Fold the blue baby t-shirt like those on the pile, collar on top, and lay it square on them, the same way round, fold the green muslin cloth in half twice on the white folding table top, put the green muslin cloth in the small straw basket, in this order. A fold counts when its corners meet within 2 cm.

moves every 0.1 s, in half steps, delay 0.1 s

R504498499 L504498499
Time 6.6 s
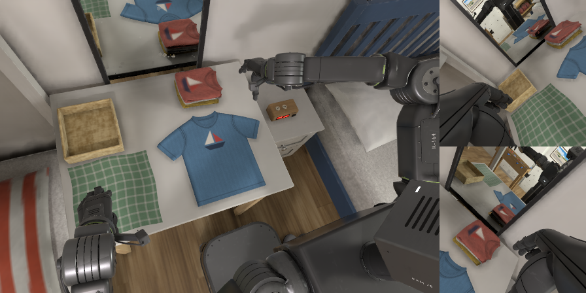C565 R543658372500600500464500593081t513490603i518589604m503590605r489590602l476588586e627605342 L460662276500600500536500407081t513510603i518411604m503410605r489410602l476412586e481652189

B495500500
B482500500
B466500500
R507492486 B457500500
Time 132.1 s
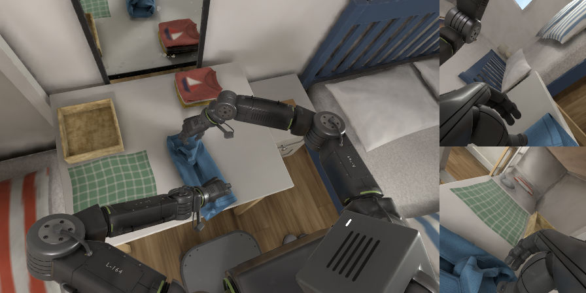C565 R506710348496600500404496471023t513522605i520557605m506557605r492534555l482533550e600660337 L531715302526596515418530452019t513476604i520444605m505445605r492466555l482467550e442645257

R523490501497504507500 L498490500
L500494500498500502500
R506498499
hold
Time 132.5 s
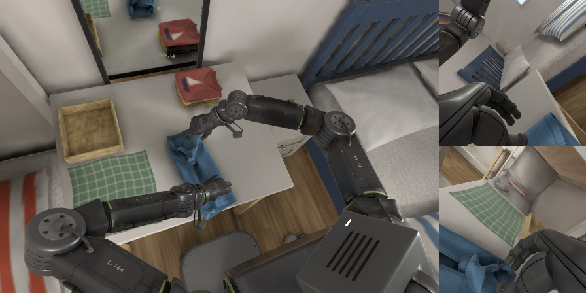C565 R510709348491600498404491474023t513522605i520557605m506557605r492534555l482533550e606660338 L531714303522597513417526450019t513476604i520444605m505445605r492466555l482467550e442641259

hold
hold
Rt502501500i500502500
Rt518507499i501513501m500508502r500499503
Rt537525490i503537495m500526504r499503523l501498508
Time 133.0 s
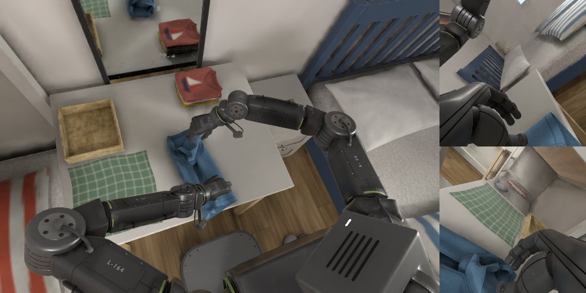C565 R510709348491600498404491474023t514522605i520558605m506557605r492534555l482533550e607660337 L531714303522597513417526450019t513476604i520444605m505445605r492466555l482467550e442641259

Rt541541477i503555482m499551495r496534544l495513531
Rt525550465i502548476m498560481r494579530l485549534
Rt497547464i500525484m498542481r495583504l483565516
Rt489529477i499508493r497557482l486555494
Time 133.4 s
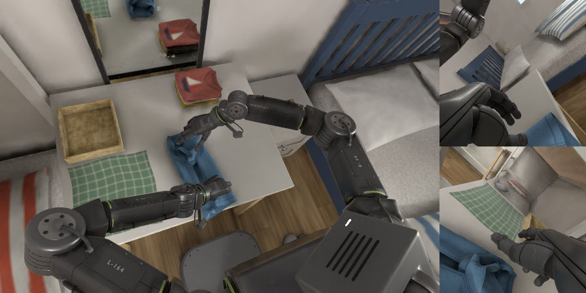C565 R510709348491600498404491474036t560566579i523614588m505615598r487584602l473559588e607660337 L531714303522597513417526450019t513476604i520444605m505445605r492466555l482467550e442641259

Rt491514489i500504495m499507493l496526487
Rt495505496m500505495l501508494
Rt498501500i500503497r500502498l502505495 Lt501500500i501498500
Rt500500501l501504496 Lt519491499i501487501m500491503r500500502
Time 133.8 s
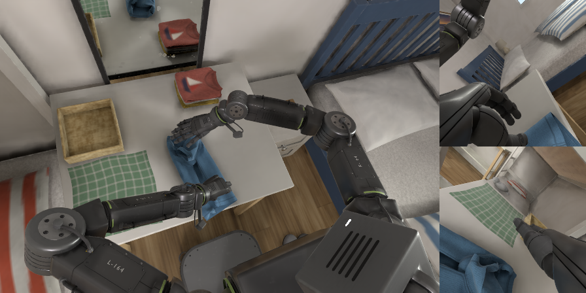C565 R510709348491600498404491474024t548587561i523619582m504628587r485621583l466600575e607660337 L531714303522597513417526450019t513476604i520444605m505445605r492466555l482467550e442641259

Rm500501498 Lt537475490i502464496m500471504r499498521l500501508
Ri500500499 Lt541460477i502446483m499445494r496469544l495488530
Ri500499500 Lt524452465i501451478m498440480r494425533l487454535
Rt498501500m500501498 Lt499456466i501469480m498459480r495419509l483432513
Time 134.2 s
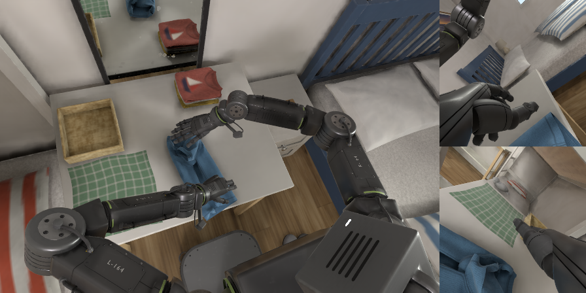C565 R510709348491600498404491474025t548587562i522620582m504628587r485622582l467603572e607660337 L531714303522597513417526450034t555449591i522401598m505404607r490455590l482464570e442641259

Ri500499500 Lt491473477i500488489l487444495
Ri500499500 Lt490488491i500496495m500493494l494470484
Rt501500500i500503497m500502497 Lt494497499i500498497m500496496r499492492l500491492
R502500498498500500500 L500500500i500499498m500496496r499494494l501496496
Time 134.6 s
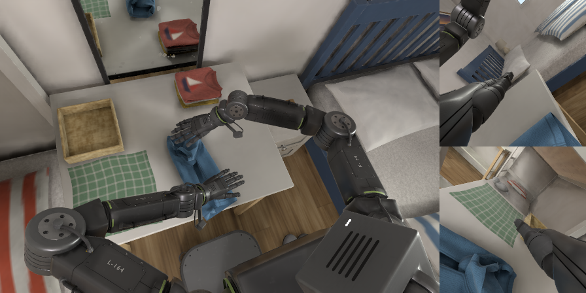C565 R510709348491600498404491474022t547587562i522616586m504627588r485622582l467603572e607660337 L531714303522597513417526450024t549414563i522380582m504374589r486383587l465400574e442641259

R500504500497498505500 L499504504502500498500
R500512500496496509500i500500499 L494510510501502496500r500498498
R498520500495494515500t499500500i500500499 L489516515502502491500
R496528501494492520500 L484524520502504489500t500499499
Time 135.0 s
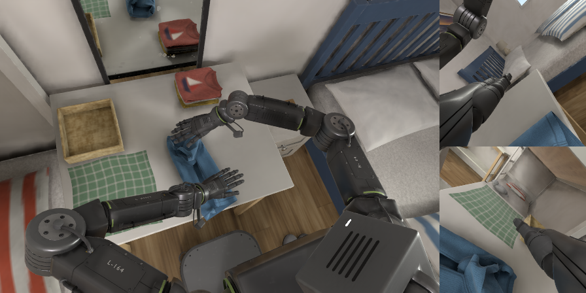C565 R510710348488599496405488473023t548587562i522619584m504627589r485622582l467603572e607662337 L530715304524596514417528451026t547414563i522380581m504371586r485378582l467397572e442641259

R493538504492490526500t499500500i500499500 L481532527503504487500
R493546504490488529500i501503496 L478540530505504485500
R491554504491488531500 L476546532505504485500
R490558502490490529500 L476550530505504485500
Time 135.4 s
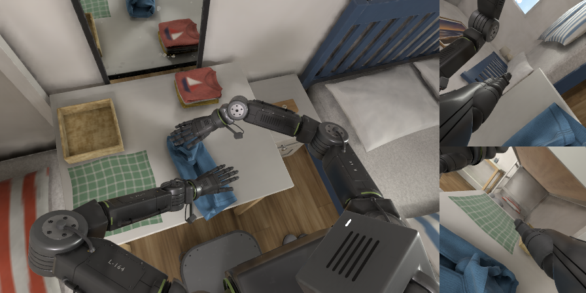C565 R508716349475596490409473468022t547587562i522617586m504627589r485622582l467603572e607670334 L527720308532594515419535453025t547413562i522380581m504371585r485378582l467397572e442645259

R492562502493492524500 L479552525504504489500
R494564499494494518500i500502497 L484554520502502491500
R495564497496496511500i500499500 L489554515
R495564497 L492554512502500498500
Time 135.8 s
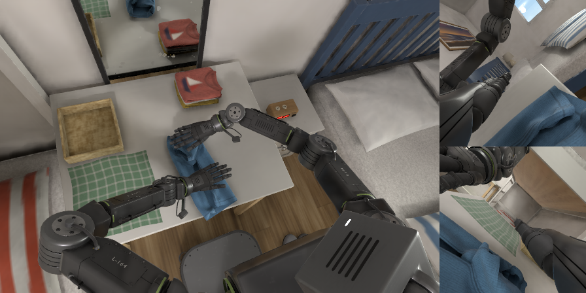C565 R506727349463591484416459465023t547587562i522618584m504627589r485621582l467603572e603681329 L523729313539591515420541456025t547413562i522380581m504371585r485378582l467397572e443652260

R495562495i500503496 L495554507
R497560495 L497552505
R497554497 L498546502
R500544498 L500538500
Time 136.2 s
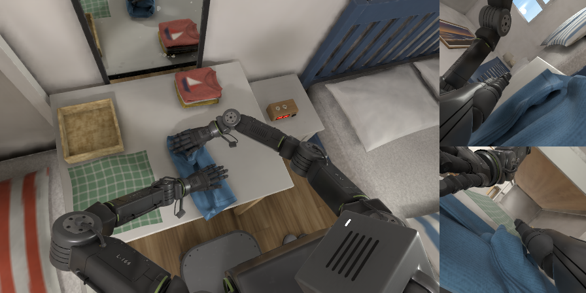C565 R505737349461591483416458465023t547587562i522618585m504627589r485622582l467603572e597686325 L522738315539590516421542456025t547413562i522380581m504371585r485378582l467397572e445659261

R500534498i500499500 L500528500
R502522498i500502497 L500520500
R502512498
hold
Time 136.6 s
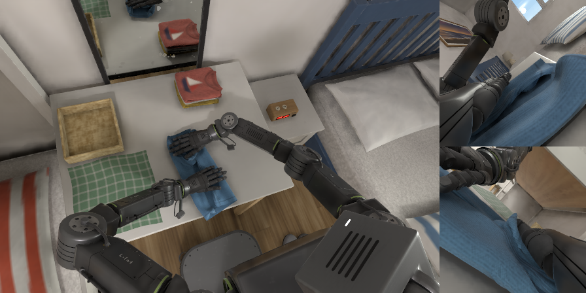C565 R504743349461591483416458465022t547587562i522617586m504627588r485622582l467603572e593688322 L522743315539591516421542456025t547413562i522380581m504371585r485378582l467397572e447663261

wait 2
L502500500
R502500498 L502502500
R502504498i500499500 L502504498
R502506498i501502497 L502506498
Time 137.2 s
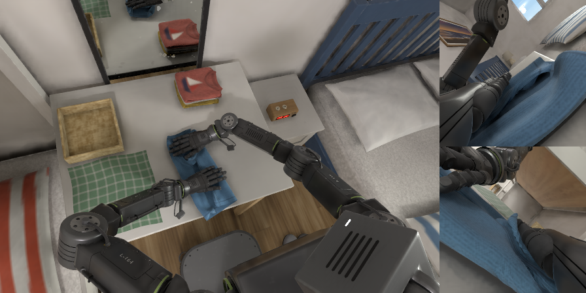C565 R504744349461591483416458465023t547587562i522618584m504627588r485622582l467603572e592688322 L522744315539591516421542456025t547413562i522380581m504371585r485378582l467397572e447664261

R502506498 L502506498
R503506497 L502506498
R504506499i500503496 L502506498
R504506499 L502506498
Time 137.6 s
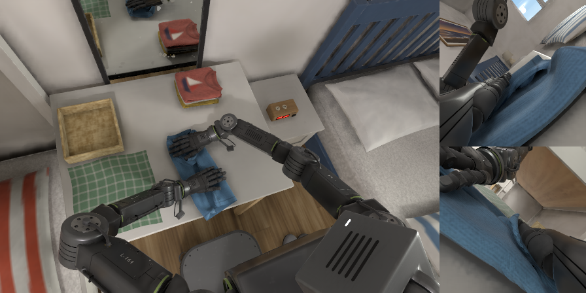C565 R504745349461591483416458465023t547587562i522618585m504627588r485622582l467603572e591688321 L522745315539591516421542456025t547413562i522380581m504371585r485378582l467397572e447665261

R502506500 L502506498
R502506498 L502506500
R502506498 L502506500
R503506497i500503496 L502506500
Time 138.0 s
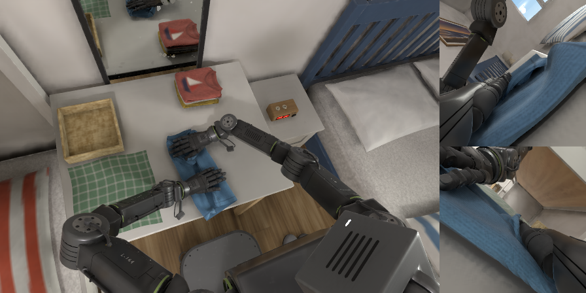C565 R505746349461591483416458465023t547587562i522618584m504627588r485622582l467603572e590689321 L522746315539591516421542456025t547413562i522380581m504371585r485378582l467397572e448666261

Ri500500499 L502506498
Ri501503495 L502508498
Ri500501498m500502497
Ri500501497
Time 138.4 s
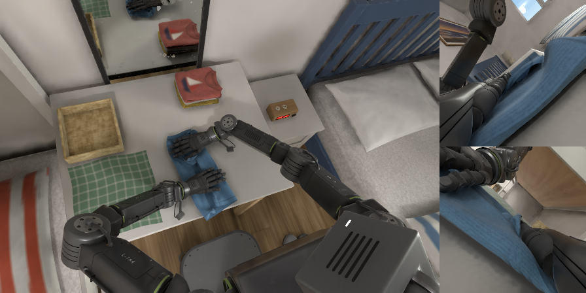C565 R505747349461591483416458465023t547587562i522619584m504628588r485622582l467603572e590689321 L522747315539591516421542456025t547413562i522380581m504371585r485378581l467397572e448667261

R502500498i500501496 Li500500501
Rt499500501m500503496
Ri501503493
Ri500501498m500503495
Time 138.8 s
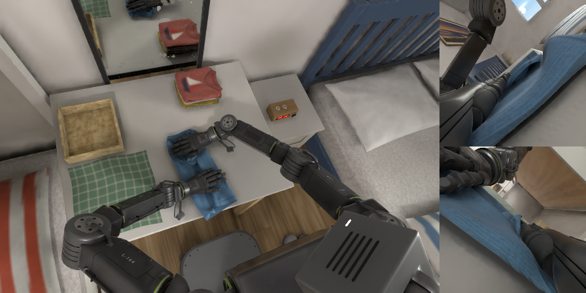C565 R505747349461591483416458465024t547587562i522619581m504628587r485622582l467603572e590689321 L522748315539590516421542456025t547413562i522379581m504371585r485378581l467397572e448667261

Ri500500502m500502496 Li500501501
Ri500499503m500502497
R502496500i500498503m500501498 L502496498i500501501
R502486500i500500501 L500486498
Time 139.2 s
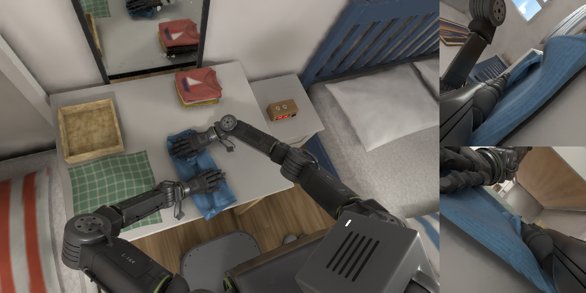C565 R505747349461591483416458465024t546587563i523620581m504628587r485622582l467603572e590689321 L522748315539590516421542456025t547413562i522379581m504371585r485378581l467397572e448667261

R504470499m500501498 L500472498
R506454499 L498456498
R510438500 L495440497
R515424501502504500500t501500499 L488424494498496502500i500500499
